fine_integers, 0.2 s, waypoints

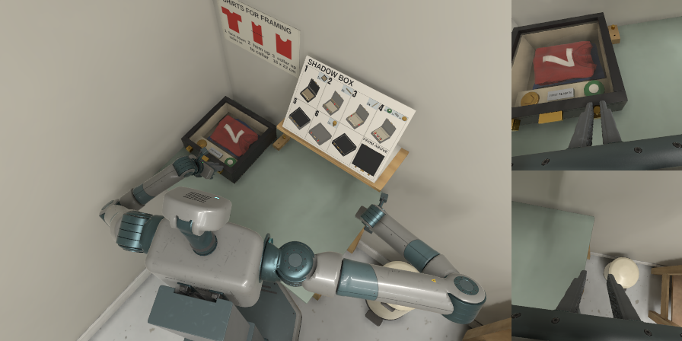R 392 -498 160, 31 -15 -94, -42 -91 1, 42. L 556 202 114, 52 -25 -81, -44 -90 -1, 14. Base. Camera -207 -286 1565, 46 19 -87, 23 -97 -9
39159,-49770,16016,29469,-6501,5174,4196,55609,20212,11363,27940,-6563,8979,1398,0,0,0

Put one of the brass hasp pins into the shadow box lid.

39228,-49734,16009,29464,-6499,5177,4196,55526,20155,10103,28010,-6562,8751,0,11,5,2
